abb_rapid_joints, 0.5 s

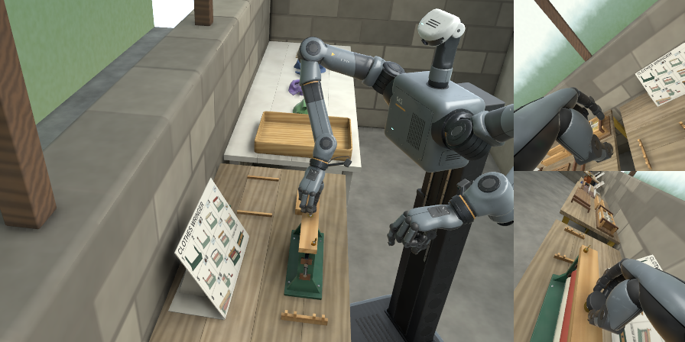R joints 102 52 -132 127 10 -33 109, 441 -10 260, -1 0 -100, 77 64 -1, 28, tips 16 24 123, 26 70 125, 6 69 124, -14 42 56. L joints 35 146 -72 119 24 29 83, 443 493 510, 27 -7 -96, -93 23 -28, 26, tips 16 -18 124, 26 -75 125, 6 -44 75, -13 -40 67. Torso joints 830. Base. Camera 1028 1175 1225, -26 -80 -53, -95 30 2
T_ROB_R: MoveAbsJ [101.9,51.5,-132.2,127.5,9.6,-33.2,108.8], vmax, fine, tool0;
T_ROB_R: g_MoveTo 28.5;
T_ROB_R: Set_thumb [16.0,24.4,123.2];
T_ROB_R: Set_index [25.6,69.8,124.6];
T_ROB_R: Set_middle [5.6,69.1,124.2];
T_ROB_R: Set_ring [-13.5,42.2,56.2];
T_ROB_L: MoveAbsJ [34.7,145.5,-72.4,119.5,23.5,29.3,82.6], vmax, fine, tool0;
T_ROB_L: g_MoveTo 25.5;
T_ROB_L: Set_thumb [16.4,-17.7,123.9];
T_ROB_L: Set_index [26.1,-75.5,124.7];
T_ROB_L: Set_middle [5.6,-44.0,74.6];
T_ROB_L: Set_ring [-13.1,-40.3,66.6];
Set_torso [830.1];
Set_base [0.0,0.0,0.0];

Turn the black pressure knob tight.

T_ROB_R: MoveAbsJ [95.7,37.8,-116.7,128.9,43.2,-78.8,141.7], vmax, fine, tool0;
T_ROB_R: g_MoveTo 14.0;
T_ROB_R: Set_thumb [20.1,51.8,114.2];
T_ROB_R: Set_index [24.6,56.0,120.3];
T_ROB_R: Set_middle [5.6,56.4,119.8];
T_ROB_R: Set_ring [-13.4,42.2,56.1];
T_ROB_L: MoveAbsJ [34.8,145.6,-72.4,119.7,23.5,29.1,82.6], vmax, fine, tool0;
T_ROB_L: Set_thumb [16.3,-17.6,123.8];
T_ROB_L: Set_index [25.9,-75.4,124.5];
T_ROB_L: Set_middle [5.6,-44.0,74.7];
T_ROB_L: Set_ring [-13.3,-40.2,66.7];
